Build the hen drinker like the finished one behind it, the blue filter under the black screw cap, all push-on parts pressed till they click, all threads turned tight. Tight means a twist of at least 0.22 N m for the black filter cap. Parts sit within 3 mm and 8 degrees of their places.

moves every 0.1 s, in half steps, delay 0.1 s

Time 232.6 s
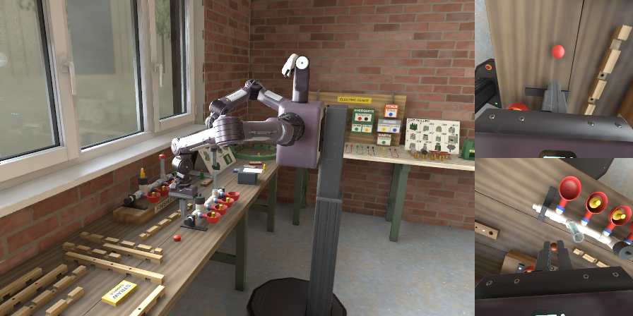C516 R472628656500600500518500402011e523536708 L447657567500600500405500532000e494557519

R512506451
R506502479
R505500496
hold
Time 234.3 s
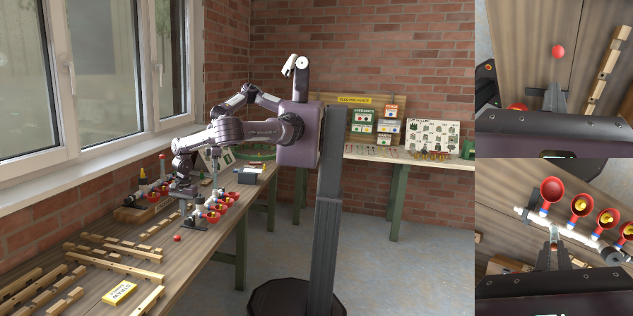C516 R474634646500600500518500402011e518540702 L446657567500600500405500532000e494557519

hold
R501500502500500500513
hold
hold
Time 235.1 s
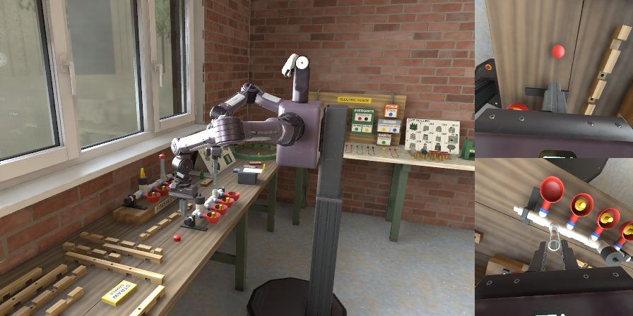C516 R474634646500600500519500402024e518540702 L447657567500600500405500532000e494557519

R496468524502504506500
R488466557503508510522e523476530
R477482597504512515500e533484556
R469494625504516517500e539496569
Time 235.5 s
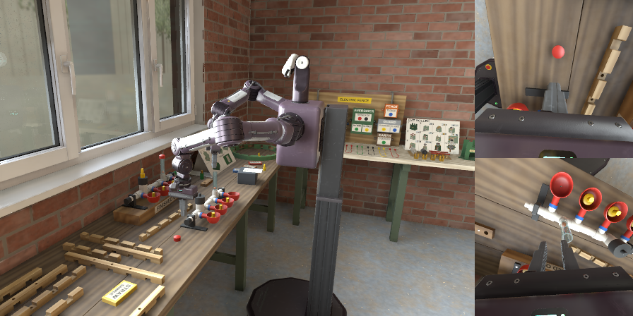C516 R472629655494600502514503401024e521537706 L447657567500600500405500532000e494557519

R465500633504518520500e543504571
R465500633504518520500e547504565
R465498630504518520500e547506560
R467500629502516522500e546514555
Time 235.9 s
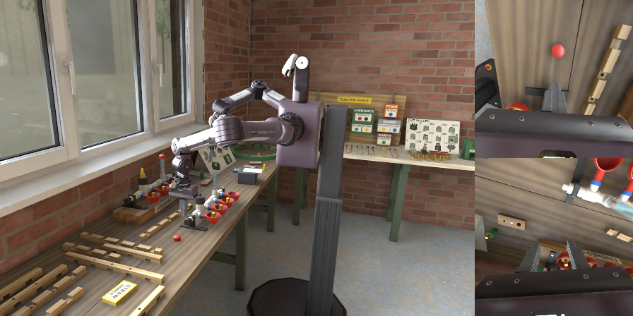C516 R464629685480598507500507400046e532536722 L447657568500600500405500533000e494557519

R468508631502516522500e545518551
R467520629504518523500e541534549
R466536625502518524500e537556550
R468556618499518524500
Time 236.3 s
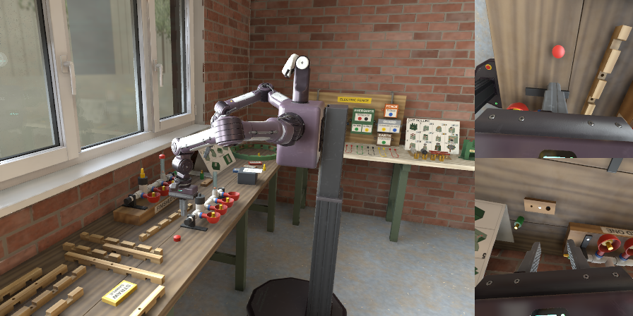C516 R456632714465593512486507401046e543541734 L447657567500600500405500532000e494557519

R471572610499516524500
R474578597501516523500e522572526
R478578586499514521500e513572518
R482566569498512517500e502550506
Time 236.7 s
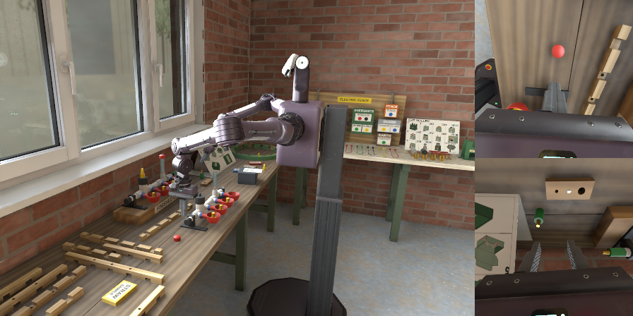C516 R450648737452586517472504404046e549555742 L447657568500600500405500532000e494557519

R487546547499508514500e496534501
R492526522e493522498
R499510506e492510496
R500500497500500503500e492502496
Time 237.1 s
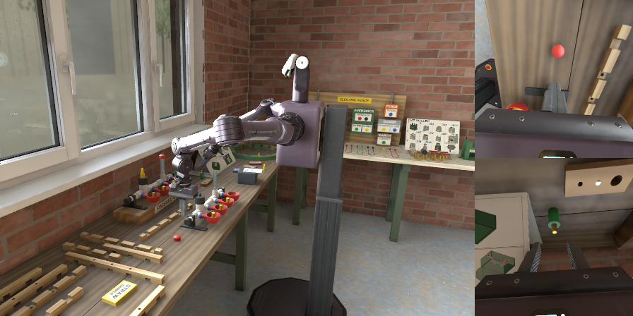C516 R447658747446582519467501406046e551563743 L447657568500600500405500532000e494557519

hold
hold
hold
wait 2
R500498497
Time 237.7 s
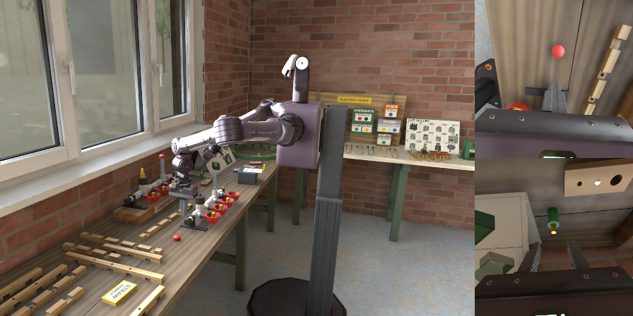C516 R447658747446582519467500406046e551563743 L447657568500600500405500532000e495558519

hold
hold
hold
R503522500
R502546499
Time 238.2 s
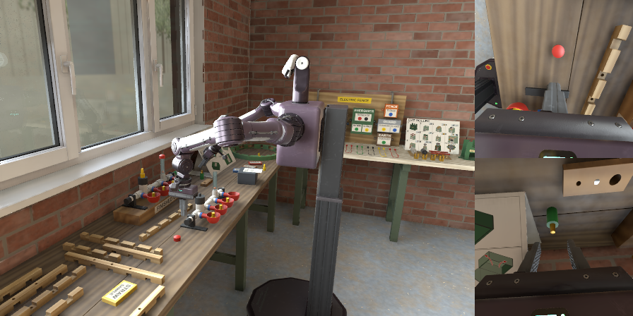C516 R447658746446582519467500406046e550563743 L447657567500600500405500532000e494558519

R503556500
R503552500
R503544497
R503534500500500500460
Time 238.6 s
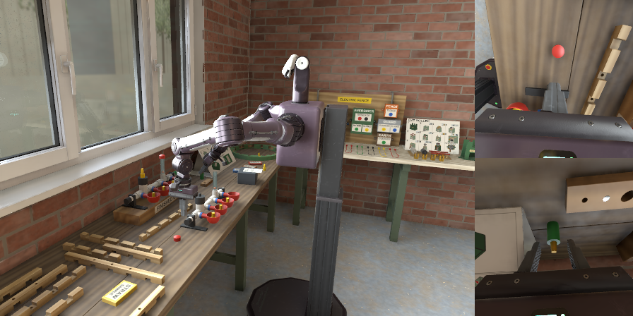C516 R447670746446582519467500406046e547571741 L447657568500600500405500532000e494558519

R503520500500500500460
R502506499500500500460
R502500499500500500460
hold
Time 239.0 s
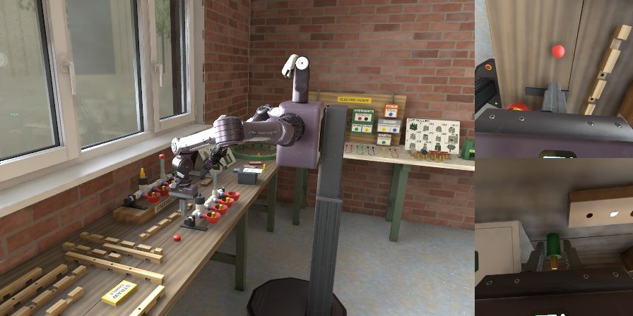C516 R447674746446582519467500406026e546572740 L447657568500600500405500532000e495558519

hold
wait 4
R504500502e493498495
Re493498495
hold
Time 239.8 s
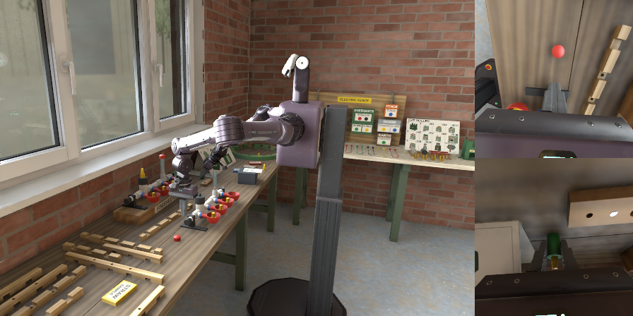C516 R447674747446582519467500406023e546572740 L447656567500600500405500532000e494557519

hold
hold
R506474498503492497500e507496505 L503530500
R509450492508478494500e517482512 L503562500
R513444478515456490500 L503562497
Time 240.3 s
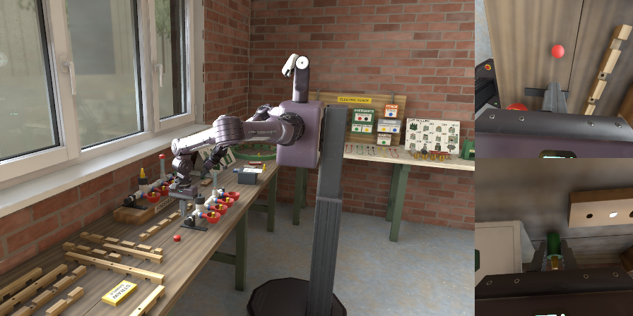C516 R447672746446582519470502405023e547571741 L447659568500600500405500532000e494558519

R520454468521436488500e517474512 L503546497e489528509
R523458465524428488500e519476510 L502526499
R523458465525424490500e518480509
R523458465525422492500e516480507
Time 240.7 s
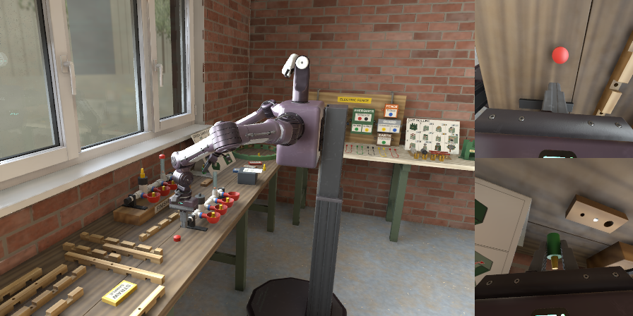C516 R451662740447585508513517402023e553565744 L447670567500600500405500532000e492563521

R525460464525422495500
R525460464523422499500
R525464464523422502500e518486506
R526468460522422505500
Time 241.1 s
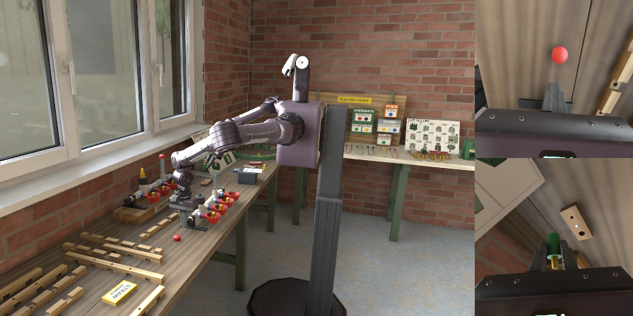C516 R456653732451587493566532432023e558559746 L447670567500600500405500532000e492563521

R528474459520422509500
R529480457519422510500e515500506
R533488455519422513500e515502506
R534494451518422519500e514500504
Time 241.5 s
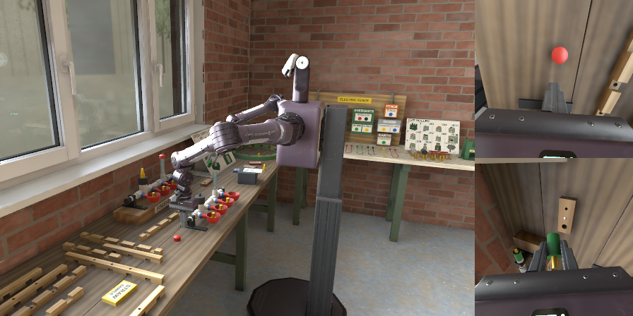C516 R461647723454586478589544487023e563558748 L447670567500600500405500532000e492563521

R533494452518422522500e515506506
R534496451518424524500
R534500451515424527500
R533504452514426530500e507512502
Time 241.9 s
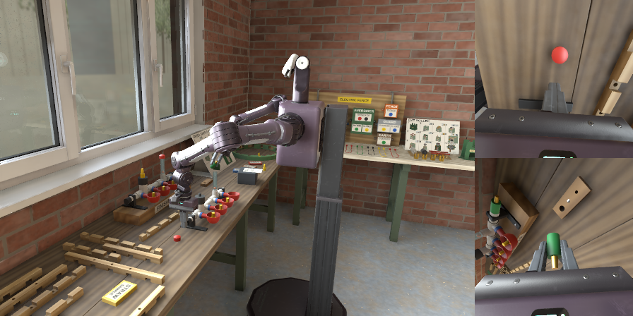C516 R470646711459583462567556550023e568558749 L447670567500600500405500532000e492563521

R531508456514426533500
R529516457512428537500
R528522459512430539500e500518503
R529528463510430541500e494522499
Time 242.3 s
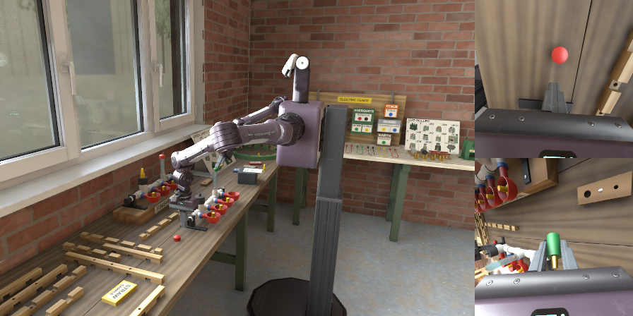C516 R476649701463577449514559580023e570562750 L447670567500600500405500532000e492563521

R526532465510432544500e490524498
R524536467508434548500e489526496
R523536468508436550500e483520496
R523538468507438552500e481528495
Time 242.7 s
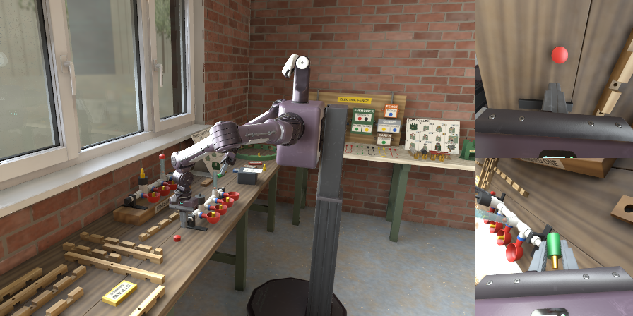C516 R480656694467571438460549577023e569566750 L447670567500600500405500532000e492563521

R524538467506440555500e485532494
R524534470505444553500
R521528472504452549500
R516522479504464539500e488526495
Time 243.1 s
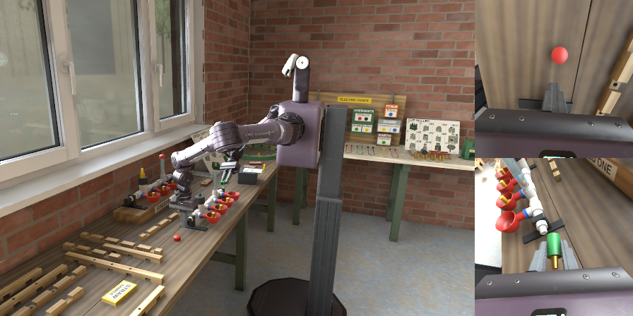C516 R485664687471562427416520550023e566571749 L447670567500600500405500532000e492563521

R510514487500478526500
R506506495500490513500
hold
hold
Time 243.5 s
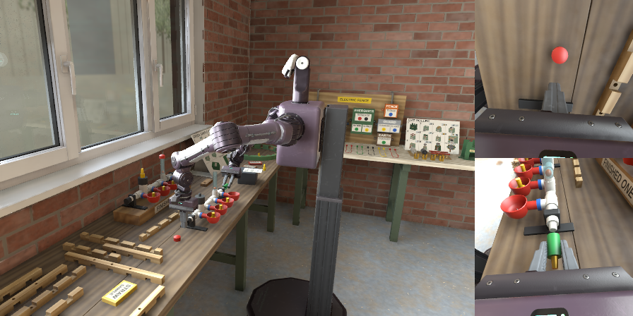C516 R487668683473557422406500533023e564575748 L447670567500600500405500532000e492563521

hold
hold
hold
hold
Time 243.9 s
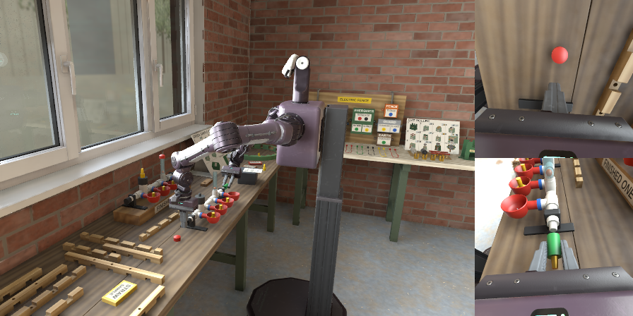C516 R487668683473557423406500533023e564575748 L447670567500600500405500532000e492563521

hold
hold
hold
R497500484 L506498511
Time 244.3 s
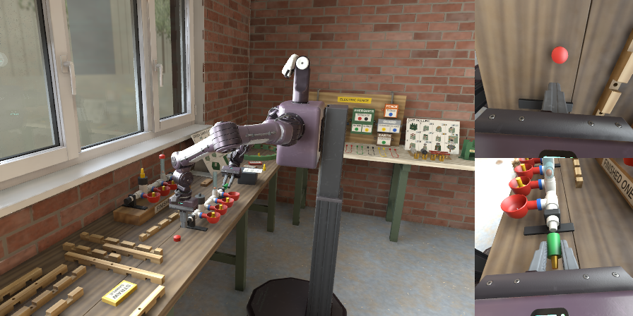C516 R487668683473557423406500533023e564575748 L447670567500600500405500532000e492563521

R493500472 L510500518
R491500471 L506500513
R494500477
R498500486
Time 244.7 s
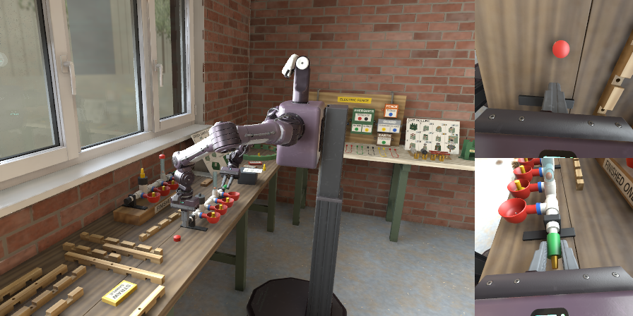C516 R485668679473557422406500533023e562576747 L448670570500600500405500532000e491563522

hold
R499500490
R501500492500498500500
R501500492 L503498503
